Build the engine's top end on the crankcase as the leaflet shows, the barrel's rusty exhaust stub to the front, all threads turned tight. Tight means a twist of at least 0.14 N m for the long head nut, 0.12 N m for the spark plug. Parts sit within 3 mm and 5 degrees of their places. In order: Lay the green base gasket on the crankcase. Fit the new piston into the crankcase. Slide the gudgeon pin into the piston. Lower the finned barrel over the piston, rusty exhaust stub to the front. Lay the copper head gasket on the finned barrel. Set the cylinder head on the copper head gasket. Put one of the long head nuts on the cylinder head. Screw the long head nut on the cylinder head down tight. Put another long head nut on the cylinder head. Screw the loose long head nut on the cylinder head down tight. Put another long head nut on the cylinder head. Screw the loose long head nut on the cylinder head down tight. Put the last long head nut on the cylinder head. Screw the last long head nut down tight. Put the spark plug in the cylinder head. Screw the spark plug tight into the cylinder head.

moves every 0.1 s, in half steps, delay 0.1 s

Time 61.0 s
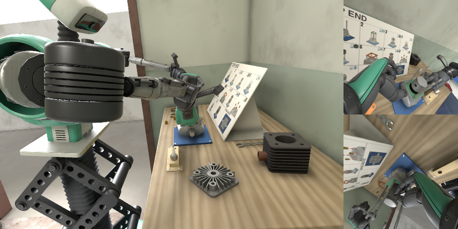C518 R513558433500507600509599493002t517538624i524553625m506558625r490542559l479540553e472510315 L520547475485547413401500517013t517473606i517433608m506456574r490460566l478461559e427504547

R499498504t499509497r499501498
Rt499508497m500494498l500501498
R498498501t498505498i500498499m500495498r500501498
R498498494t498504499i500499500
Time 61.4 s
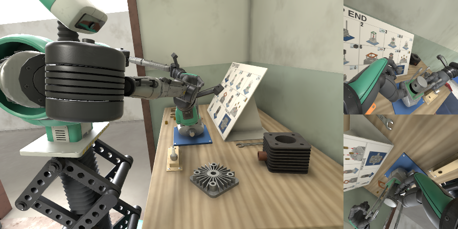C518 R513558433500507600509599493001t517539624i523553625m506558625r490543557l478541552e472510315 L520547475485547413401500517013t517473606i517433608m506456574r490460566l478461559e427504547

R502496493t498504499m500496498
R505496494t498502500i500501501m500497499r500499501l501500501
R505496496t498502499r500499502l501499502
R502498499r500499503l501499503
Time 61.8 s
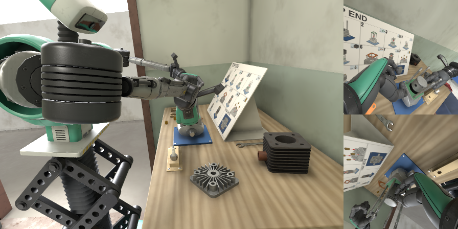C518 R513557432500507600509599494003t516537624i524554626m506558625r490542558l479541552e471510314 L520547475485547413401500517013t517473606i517433608m506456574r490460566l478461559e427504547

R501498504m500497499
R500498506t499502500m500498499r500499502l500499502
R500498506t499501500r500499502l500499502
R500500506r500499502
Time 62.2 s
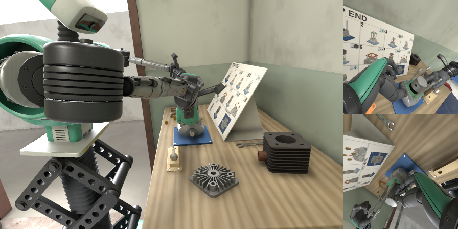C518 R513557433500507600509599493004t515537624i524554626m506558625r490541560l479540555e472510314 L520547475485547413401500517013t517473606i517433608m506456574r490460566l478461559e427504547

Rr500500502l500500502
hold
Rt500501500m500499500r500500502
Rl501500501
hold
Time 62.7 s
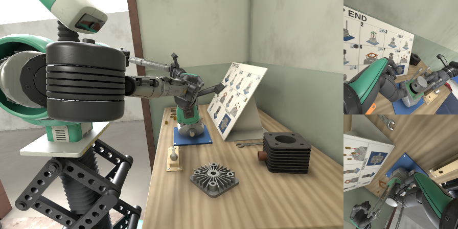C518 R514557434500507600509599493005t515536625i524554626m506558625r490541563l478540557e472510315 L520547475485547413401500517013t517473606i517433608m506456574r490460566l478461559e427504547

hold
R499500498r500500501l500500501
R500500494
hold
R501500498
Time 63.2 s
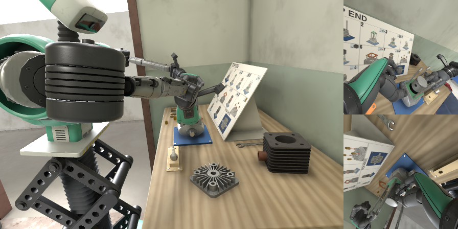C518 R514557433500507600509599493005t515536625i524554626m506558626r490541565l479539558e472510314 L520547475485547413401500517013t517473606i517433608m506456574r490460566l478461559e427504547

hold
R500500500
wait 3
R501500502
R499500504
R500500506
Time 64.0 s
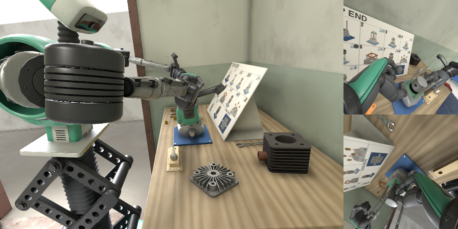C518 R514557433500507600509599493005t515536625i524554626m506558626r490541565l479539558e472510315 L520547475485547413401500517013t517473606i517433608m506456574r490460566l478461559e427504547

R500498506
R500498506
R498500507
R498500509
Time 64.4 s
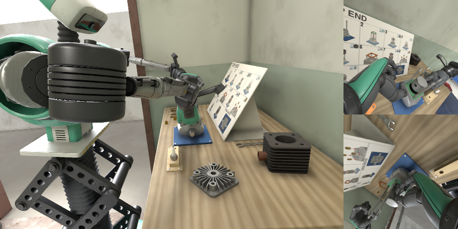C518 R514557434500507600509599493005t515536625i524554626m506558625r490541565l479539558e473510315 L520547475485547413401500517013t517473606i517433608m506456574r490460566l478461559e427504547

R497500509
hold
hold
hold
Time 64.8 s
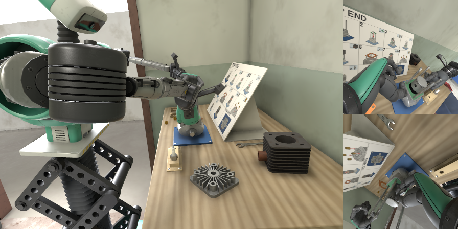C518 R514557434500506600509599494005t515536625i524554626m506558625r490541565l479539558e473510315 L520547474485547413401500517013t517473606i517433608m506456574r490460566l478461559e427504547

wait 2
R498500507
R499500502498502501500
R497500503498506501500
R495498504498512501500e501472502
R493498504498516501500
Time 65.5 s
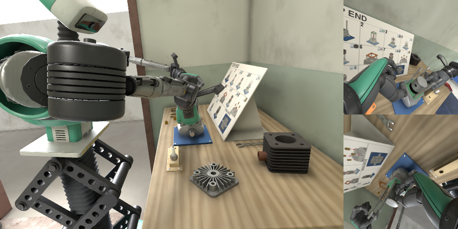C518 R514557434502507600509599493005t515536625i524554626m506558625r490541565l479539558e472509315 L520547475485547413401500517013t517473606i517433608m506456574r490460566l478461559e427504547

R493498504498514501500
R495498506498508501500
hold
hold
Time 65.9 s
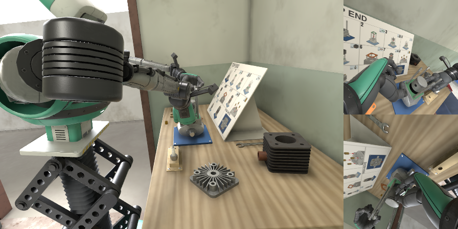C518 R513557434512508599508599491004t516537625i524554626m506558625r490541565l479539558e473504316 L520547475485547413401500517013t517473606i517433608m506456574r490460566l478461559e427504547

hold
hold
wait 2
R498500501
R499498498
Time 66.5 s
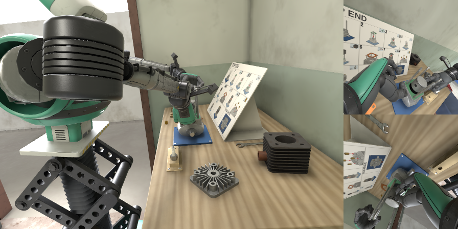C518 R513557434512508599508599491005t515537625i524554626m506558626r490541565l479539558e473504316 L520547475485547413401500517013t517473606i517433608m506456574r490460566l478461559e427504547

hold
R502498499
hold
R501500502
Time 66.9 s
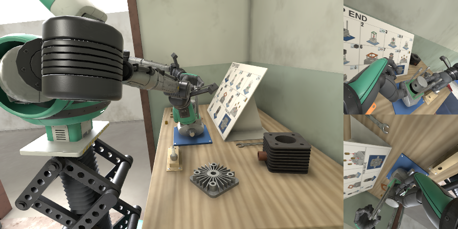C518 R513557434512508599508599491005t515536625i524554626m506558626r490541565l479539558e472504316 L520547475485547413401500517013t517473606i517433608m506456574r490460566l478461559e427504547

R499500504
R500500506
hold
hold
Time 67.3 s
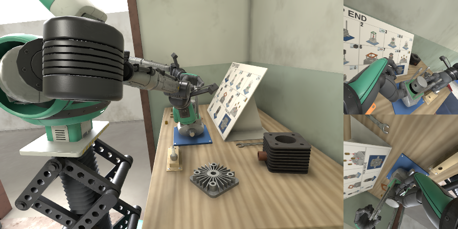C518 R513557434512508599508599491005t515536625i524554626m506558626r490541565l479539558e473504316 L520547474485547413401500517013t517473606i517433608m506456574r490460566l478461559e427504547

hold
hold
hold
R500502485
R502504466498500499500
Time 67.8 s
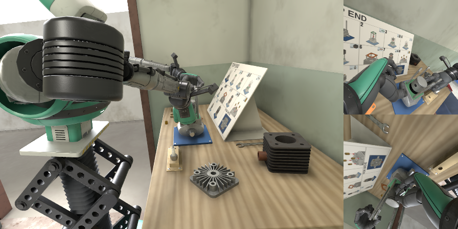C518 R513557434512508599508599491005t515536625i524554626m506558626r490541565l479539558e473504316 L520547475485547413401500517013t517473606i517433608m506456574r490460566l478461559e427504547

R506506463487492491500
R506506471478484484500
R508506477473482481500
R509508481471480481500e508476512
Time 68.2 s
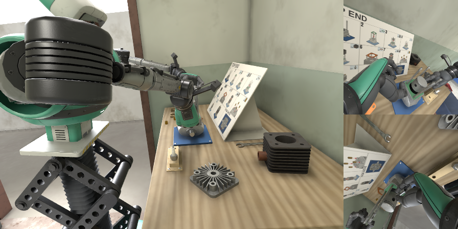C518 R514559427505518598516597482005t515536625i524554626m506558626r490541565l479539558e470504313 L520547475485547413401500517013t517473606i517433608m506456574r490460566l478461559e427504547

R509510483471480479500e508470512
R509510483471480479500
R509510483471480479500
R509512481471482481500
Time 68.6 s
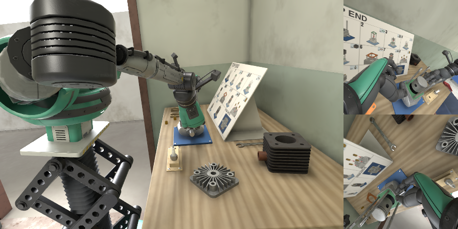C518 R516562423495538592534588466005t515536625i524554626m506558626r490541565l479539558e471499315 L520547475485547413401500517013t517473606i517433608m506456574r490460566l478461559e427504547

R509510483471482481500
R509510483471480479500
R507512483471480479500
R507512483473480479500
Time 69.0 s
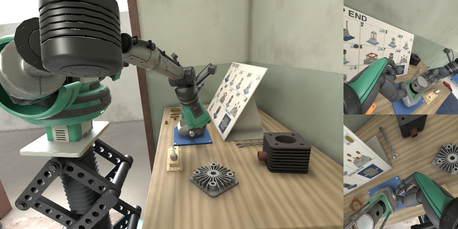C518 R517565418490557581551573455005t515536625i524554626m506558626r490541565l479539558e473495318 L520547475485547413401500517013t517473606i517433608m506456574r490460566l478461559e427504547

R507510483473480481500
R507510483471482481500
R507512483471482479500e510476526
R506512486471480479500
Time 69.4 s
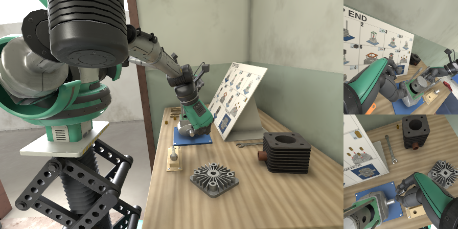C518 R519568414488574566567555450005t515536625i524554626m506558626r490541565l479539558e474492321 L520547475485547413401500517013t517473606i517433608m506456574r490460566l478461559e427504547

R506512486471480479500
R506512484471480481500
R506512484473480481500
R506512484473482479500
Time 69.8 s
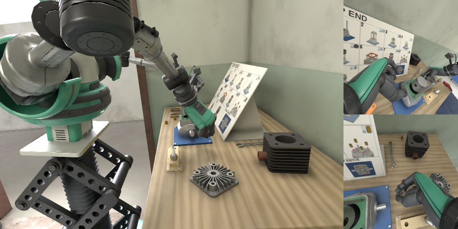C518 R521572409492589545582532453005t515536625i524554626m506558626r490541565l479539558e476487327 L520547475485547413401500517013t517473606i517433608m506456574r490460566l478461559e427504547

R504514486471482479500e510484526
R504514486471480479500e509480529
R504514486471480481500
R502514487471480481500e511506516
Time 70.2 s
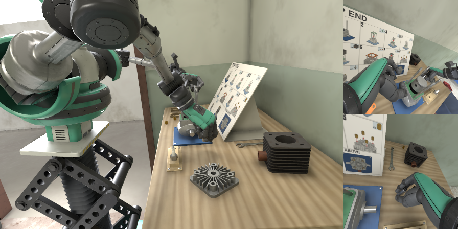C518 R522575405501597525591510461005t515536625i524554626m506558626r490541565l479539558e478484332 L520547475485547413401500517013t517473606i517433608m506456574r490460566l478461559e427504547

R503512489471480479500e514520511
R502516491475482480500
R502526491484490488500e513526509
R503532491493496496500e510534493
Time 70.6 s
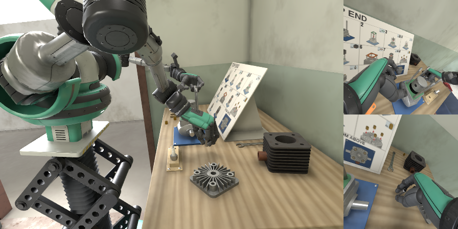C518 R523579403511599509596492472005t515536625i524554626m506558626r490541565l479539558e481488335 L520547475485547413401500517013t517473606i517433608m506456574r490460566l478461559e427504547

R504522493e503526491
Re501510496
hold
hold
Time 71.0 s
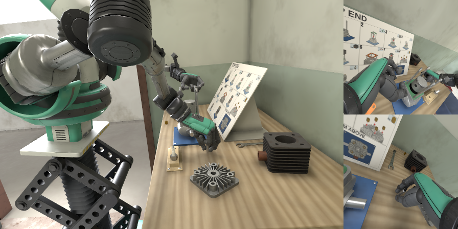C518 R524582402511599508596492473005t515536625i524554626m506558626r490541565l479539558e482492334 L520547475485547413401500517013t517473606i517433608m506456574r490460566l478461559e427504547

hold
hold
R501504498502500506500
R504508499503500511500
R502508499503500510500
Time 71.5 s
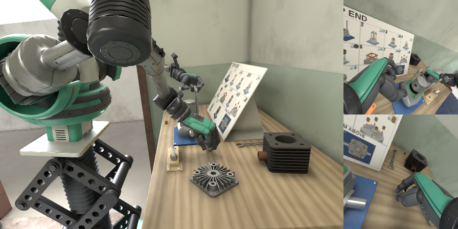C518 R524583401508599509596495472005t515536625i524554626m506558626r490541565l479539558e481492333 L520547475485547413401500517013t517473606i517433608m506456574r490460566l478461559e427504547

R500508500
R500508500501500502500
R500508500
R500506500
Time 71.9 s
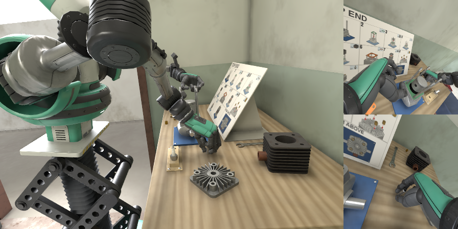C518 R524584402505599510596498472005t515536625i524554626m506558626r490541565l479539558e482493333 L520547475485547413401500517013t517473606i517433608m506456574r490460566l478461559e427504547

R500506500
hold
hold
hold
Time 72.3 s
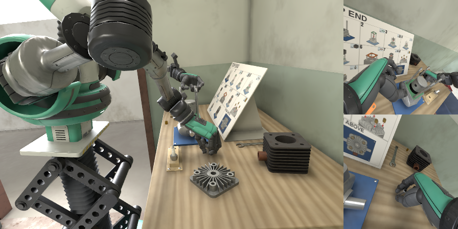C518 R524585402504599510596498472005t515536625i524554626m506558625r490541565l479539558e482494333 L520547475485547413401500517013t517473606i517433608m506456574r490460566l478461559e427504547

hold
hold
R498504501
R498506501
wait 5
R500502500
R500500500
hold
hold
Rt500501500
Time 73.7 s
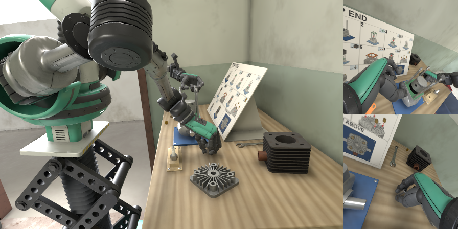C518 R524585402505599510596498472005t515536625i524554626m506558625r490541565l479539558e482494333 L520547475485547413401500517013t517473606i517433608m506456574r490460566l478461559e427504547

Rt500501500m500500499
Rt500499500i500501500m500501500
Rt500498500i500502500m500502500
Rt500497500i500503500m500503500
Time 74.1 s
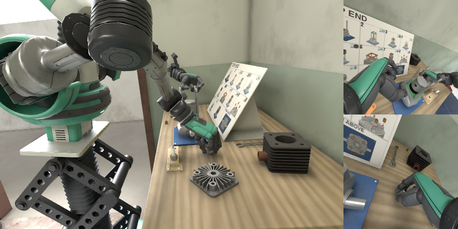C518 R524586402504599510596498472006t515535625i524555626m506559625r490541565l479539558e482494333 L520547475485547413401500517013t517473606i517433608m506456574r490460566l478461559e427504547

Rt500496500i500504500m500504500
Rt500493500i500508500m500506501
Rr500500501l500500501
Rt500495500i500504500
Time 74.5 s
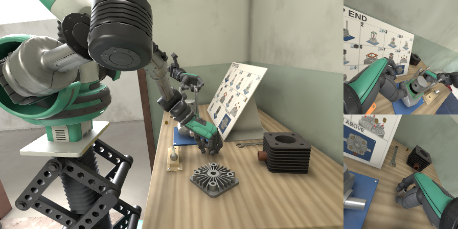C518 R524586402504599510596498472018t515530625i524562626m506564625r490541565l479539559e482494333 L520547475485547413401500517013t517473606i517433608m506456574r490460566l478461559e427504547

Rt500497499m500503500
Rt500501499m500503500
Rt500502500m500503500
R500498500
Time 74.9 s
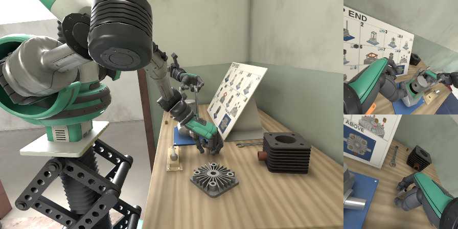C518 R524586402504599510596498472021t515529624i524563626m506566625r490541566l479539559e482494333 L520547475485547413401500517013t517473606i517433608m506456574r490460566l478461559e427504547

hold
Rt500501500m500500501
R500494500498500501500m500497501
R500486500494500502500m500496500
R500480500492500502500
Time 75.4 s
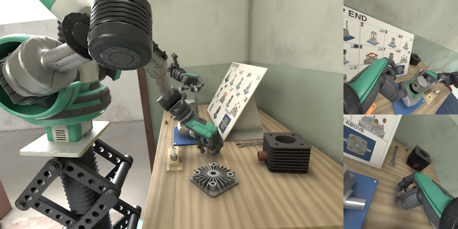C518 R524584401504600508596498472019t515530624i524563626m506565626r490541566l479539559e482493333 L520547475485547413401500517013t517473606i517433608m506456574r490460566l478461559e427504547

R500478500491500505500e498478515
R500478500491500505500
R501478502491500505500
R501484502493500504500
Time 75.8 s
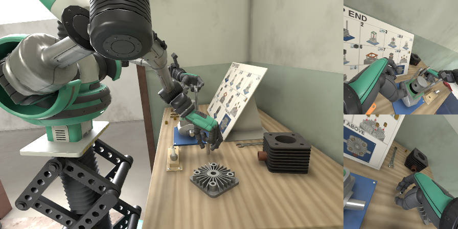C518 R524580401501600502596500473018t515530624i524563626m506563625r490541566l479539559e482489336 L520547475485547413401500517013t517473606i517433608m506456574r490460566l478461559e427504547

R500492500
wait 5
R498500501
hold
R498500501
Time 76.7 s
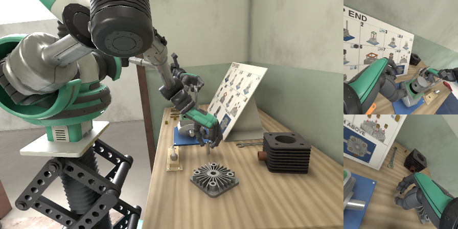C518 R524579402500600500596500472018t515530624i524563626m506563625r490541566l479539559e482488336 L520547475485547413401500517013t517473606i517433608m506456574r490460566l478461559e427504547

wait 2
Rt500505500i500494500m500495500
hold
Rt500505500i500494500m500495500
Rt500503499i499497499m500498499
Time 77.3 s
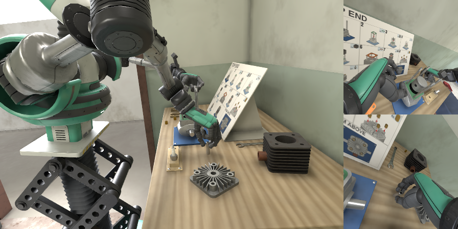C518 R524579402500600500596500472008t515535624i524558626m506559625r490541566l479539559e482488336 L520547475485547413401500517013t517473606i517433608m506456574r490460566l478461559e427504547

Rt501512496i499493497m500494497r500500498l500500499
Rt500501499i500498499m500499499r500499500l500499500
Rt501508498i499495499m500496499r500500499l500500499
Rt502516494i498492497m499492496r500500497l501500497
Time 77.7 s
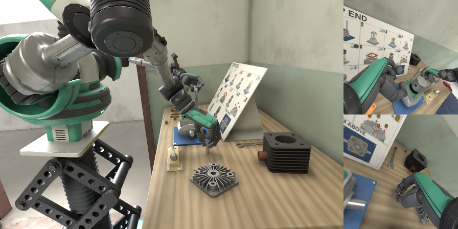C518 R524579402500600500596500472004t515537624i524555625m506557625r490540565l478539559e482488336 L520547475485547413401500517013t517473606i517433608m506456574r490460566l478461559e427504547

Rt503524490i497488495m499488494
Rt502520492i498490496m500490495r500500497
Rt502517493i498491497r500500497l500501498
Rt501515494i498492497m500491496l500501498
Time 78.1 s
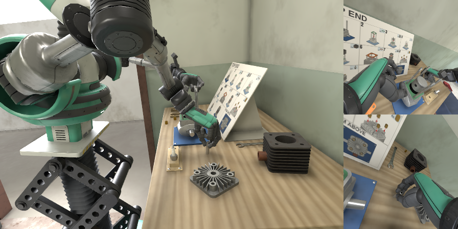C518 R524579402500600500596500472001t516539623i524554625m506557625r490540561l479540555e482488336 L520547475485547413401500517013t517473606i517433608m506456574r490460566l478461559e427504547

Rt501513495i498493497m499492497r500500497l500501498
Rt501511496i498494497m499493497l500501498
Rt501509497i499495498m500494497r499501497l500501498
R499496498t500507498i499496499m500495498l500501498
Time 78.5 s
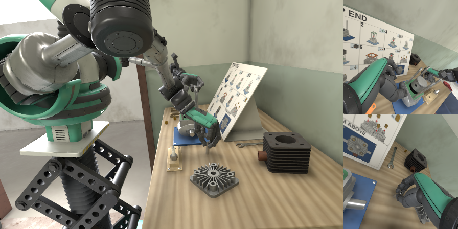C518 R524579402500600500596500472001t515539623i523554625m506557625r490541558l479541553e482488336 L520547475485547413401500517013t517473606i517433608m506456574r490460566l478461559e427504547

R499492498
R500484500t500506498i499497499r500501499
R498478501t500503499i499498499m500497499r500502499
R500474500i500499499m500498499r500501500
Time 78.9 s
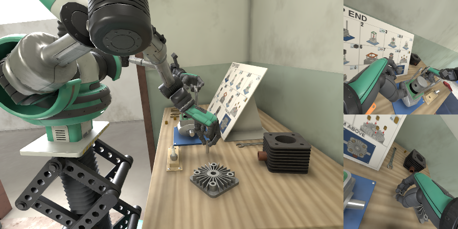C518 R524577401500600500596500472002t515538624i524554625m506557625r490542556l478542551e481488336 L520547475485547413401500517013t517473606i517433608m506456574r490460566l478461559e427504547

R500470500t500503499r500500501l500500501
R500474500m500497498
Rt500505499i499498500m500496498
Rt500506498i499497499m500495498l501500500
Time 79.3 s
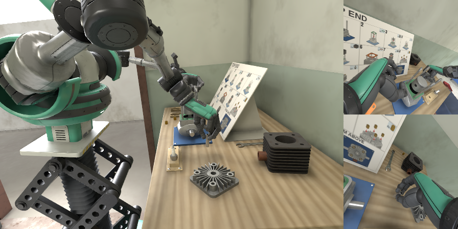C518 R524572401500600500596500472003t515538624i524555625m506557625r490542557l478542552e480485334 L520547475485547413401500517013t517473606i517433608m506456574r490460566l478461559e427504547

Rt500507498r500501499l501500499
Rt500506498
Rt500505498m500496498l500500499
hold
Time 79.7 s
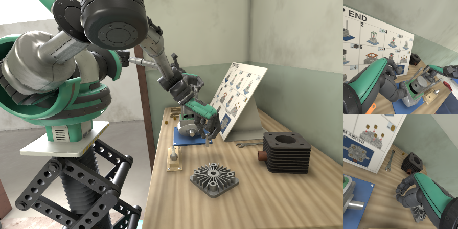C518 R524572401500600500596500472002t515538624i524554625m506557625r490543556l479542551e480485334 L520547475485547413401500517013t517473606i517433608m506456574r490460566l478461559e427504547

hold
R509488502511508507500t500507498
R518478505523518514500t501508498i499497499m500495498e492504481
R521476506529522519500t501509497i499496499e492506479
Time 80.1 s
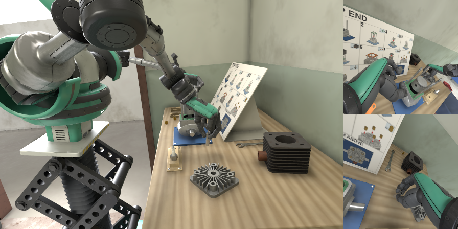C518 R525569402495600508594507467002t515538624i524554625m506557625r490543556l478542551e479486332 L520547475485547413401500517013t517473606i517433608m506456574r490460566l478461559e427504547

R519478509529520519500t500508498i499497499e492506481
R519478507529520519500t500507498
R517478507530522518500t500506498
R512480507530522518500t500505498i499498499m500496498
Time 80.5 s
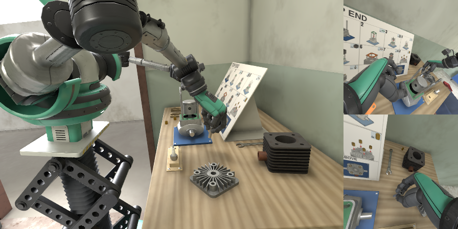C518 R529565405485594530586528457002t515538624i524554625m506557625r490543556l478542551e478488328 L520547475485547413401500517013t517473606i517433608m506456574r490460566l478461559e427504547

R510484505529520519500t500504498
R508486506529520519500
R506486507529520519500t500506498
R504488507529520519500t501509498i500496499m500495498
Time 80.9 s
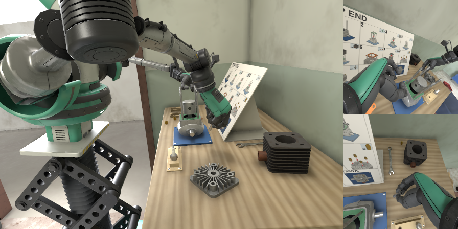C518 R530562407480585549575546453003t515537623i523554625m506556625r490543556l478542551e477491325 L520547475485547413401500517013t517473606i517433608m506456574r490460566l478461559e427504547

R502488508529520519500t501511497
R497490509529522519500i499495498m500494497
R493490511529522519500t500509497m500493497
R489492512529520519500t500507498i499496499m500495498e487514479
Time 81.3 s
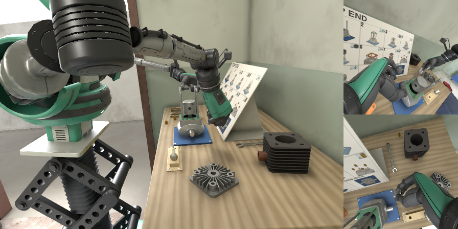C518 R530559410479569569561565454002t515539624i524554625m506557625r490543556l478542551e475495321 L520547475485547413401500517013t517473606i517433608m506456574r490460566l478461559e427504547

R486492510529520519500t500506498i499497499
R480496510529520519500t500505499
R476498511529520519500t500504498i499498499m500496498
R472502511529520519500t500504499l500500501
